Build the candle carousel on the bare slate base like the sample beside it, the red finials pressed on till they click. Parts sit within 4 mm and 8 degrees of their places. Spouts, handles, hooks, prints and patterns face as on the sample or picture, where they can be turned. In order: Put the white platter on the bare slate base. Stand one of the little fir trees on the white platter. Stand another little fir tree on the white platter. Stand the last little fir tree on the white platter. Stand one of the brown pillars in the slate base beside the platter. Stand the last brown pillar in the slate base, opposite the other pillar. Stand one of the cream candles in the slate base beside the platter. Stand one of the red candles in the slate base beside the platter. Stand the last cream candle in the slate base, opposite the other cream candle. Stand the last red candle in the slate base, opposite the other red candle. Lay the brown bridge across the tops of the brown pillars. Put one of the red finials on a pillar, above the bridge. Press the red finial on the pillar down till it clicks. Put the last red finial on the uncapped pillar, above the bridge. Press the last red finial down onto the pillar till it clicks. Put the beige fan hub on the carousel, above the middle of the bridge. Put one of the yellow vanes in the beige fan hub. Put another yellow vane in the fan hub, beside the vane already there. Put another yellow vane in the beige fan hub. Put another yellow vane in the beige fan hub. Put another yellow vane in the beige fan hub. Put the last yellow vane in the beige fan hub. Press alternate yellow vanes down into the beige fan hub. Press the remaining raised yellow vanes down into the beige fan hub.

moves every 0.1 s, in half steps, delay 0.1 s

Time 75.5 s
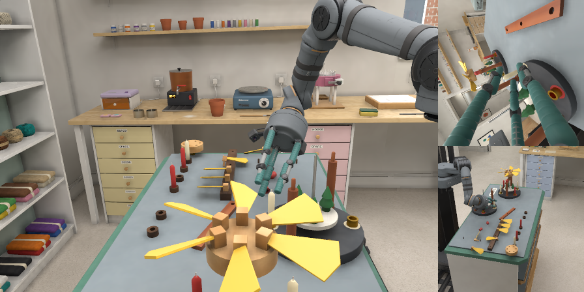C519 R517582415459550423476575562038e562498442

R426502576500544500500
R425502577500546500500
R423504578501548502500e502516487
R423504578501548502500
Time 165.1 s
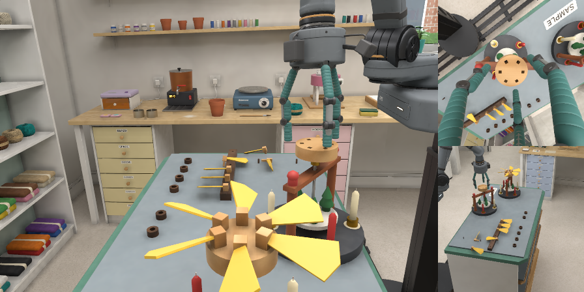C519 R543552401501599484506483402096e581447443

R484490516501506502460
R469490530503512501460
R456502544504518500460
R446518555505524501460
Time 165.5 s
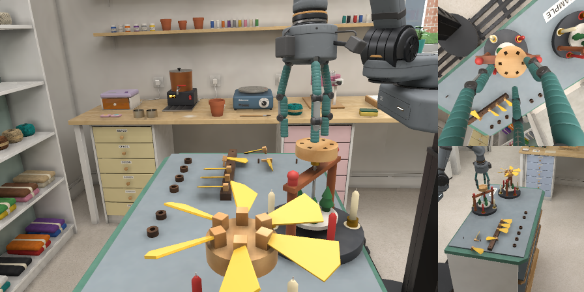C519 R537551407500599485498485401071e579447446

R441534561506526503460
R441546561505526504465
R441554561505528504500
R441558561506528503500
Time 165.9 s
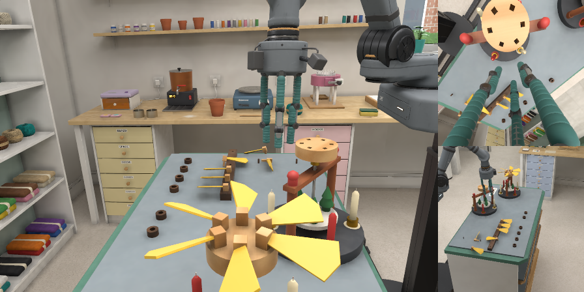C519 R524560420495599490478489403035e569451448

R441558558506526503500
R443560557505526504500
R444560559505526504500
R444560559506526503500
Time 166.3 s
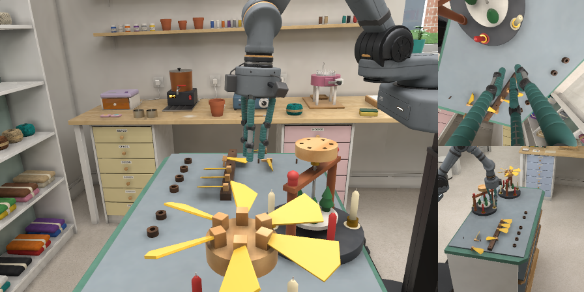C519 R513572431493600494462492408027e559456449

R443560557505524504500
R449554551505522504500
R460544542505518504500
R471534526505512504500
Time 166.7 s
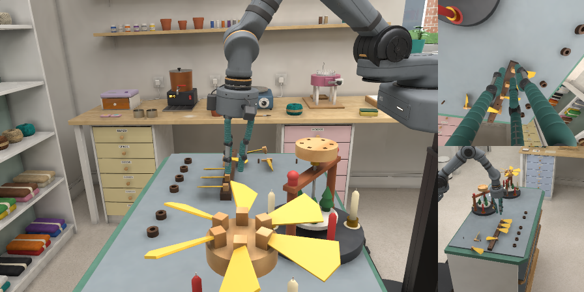C519 R501585443491600500445495417027e545467452

R484532512502506503500
R492528502
R497516502
hold
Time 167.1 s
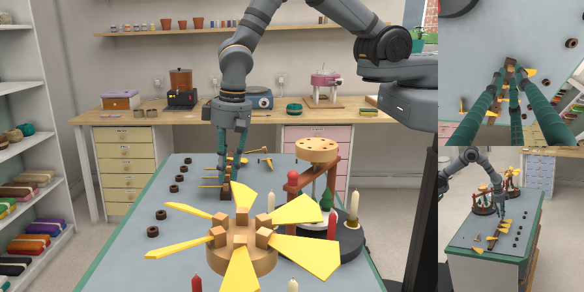C519 R498591445490599501443495418027e542471453

hold
hold
hold
R499516498
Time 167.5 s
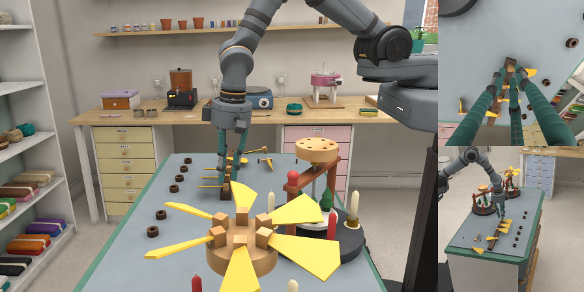C519 R498591445490599501443495418027e542471453

R497532499
R496536500
R496530500
R498516501
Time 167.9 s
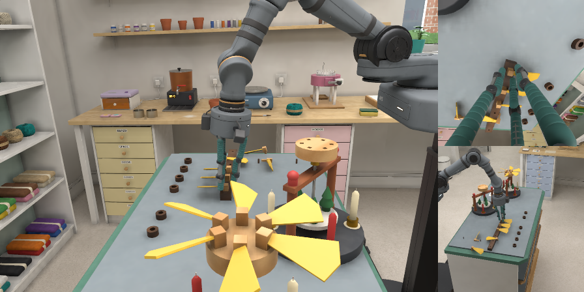C519 R498597445490599501443495418027e539475452

R500504500
hold
hold
R500500500500502500473
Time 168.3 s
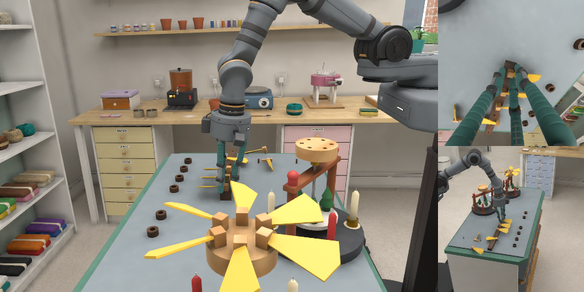C519 R497598445490599501443495418027e538477452

hold
hold
hold
hold
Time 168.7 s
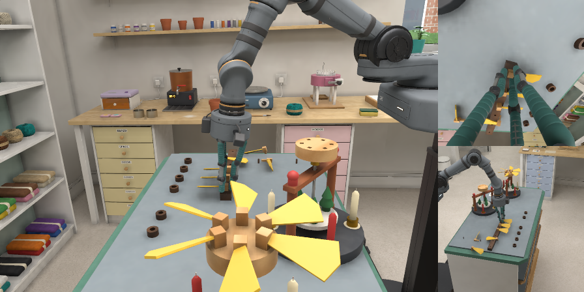C519 R498598445490599501442495419017e538477452

hold
hold
hold
hold
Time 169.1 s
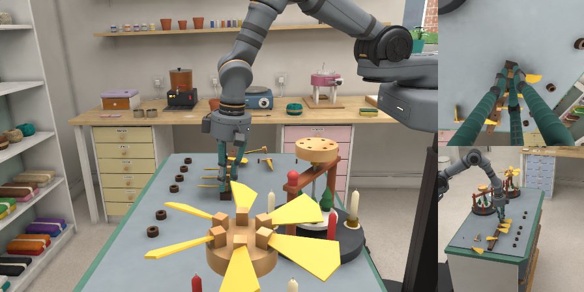C519 R498598445490599501442495419016e538477452

hold
R497478499
R501458497501498502500
R506450487499492503500
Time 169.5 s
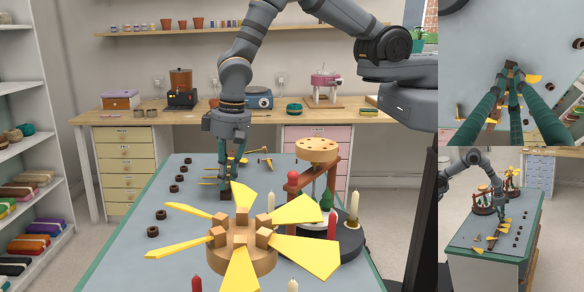C519 R498595445490600501442495418016e539476452

R519450473501486502500
R533442457502478499500
R542430445502472499500
R547424442502470499500
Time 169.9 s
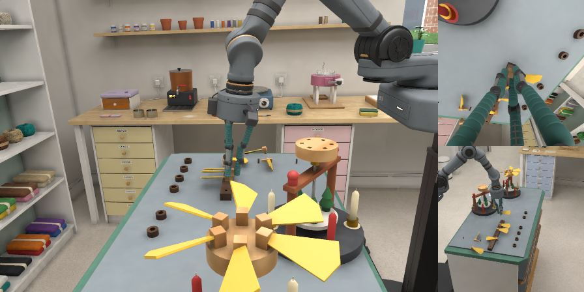C519 R503583438488599500454495412016e547466450

R549424441501468497500
R550424438499468498500
R548424439499468498500
R548422439501468497500
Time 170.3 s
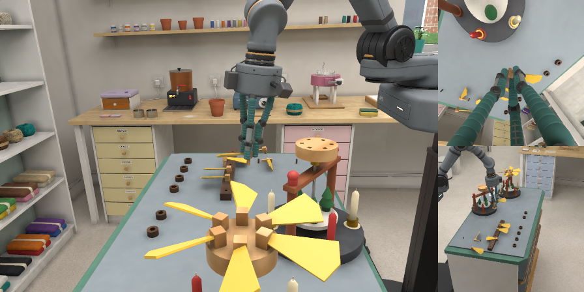C519 R515564424488599497479495402016e565453445

R547422438501468497500
R549424437501466497500
R549428437501466497500
R550434438502468499500
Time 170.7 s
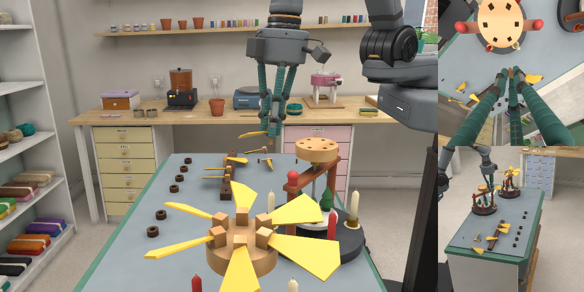C519 R525547410490599495504495400016e577448444

R549442437500470500500
R542464445499474498500
R533486457499478498500
R525508467499484498500
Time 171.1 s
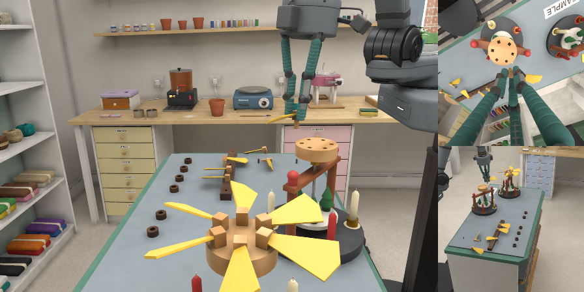C519 R535539399491599493524496403016e583447441

R522520471500486500500
R516528479
R507530489500496500500
R501518497
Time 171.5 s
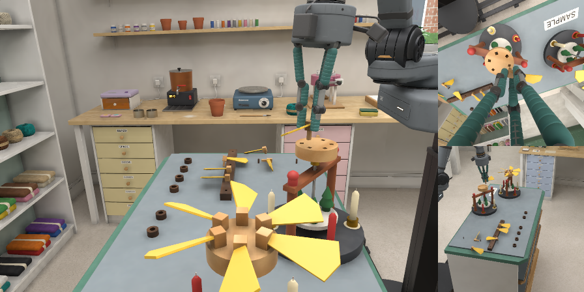C519 R538543394492599493530496405016e583447438

hold
hold
R500500500
hold
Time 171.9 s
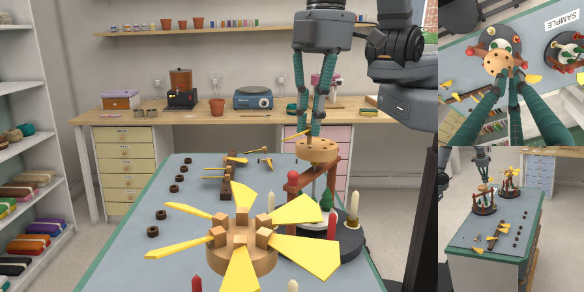C519 R538545394492599493531496405016e582448437

hold
hold
hold
R500502500502502499500
R500506500504502495500
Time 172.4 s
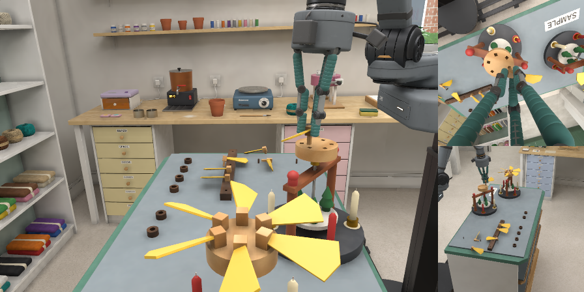C519 R538545395492599493530496405016e582448437

R500508500504502495500
R500510500
R503510501
R503510501
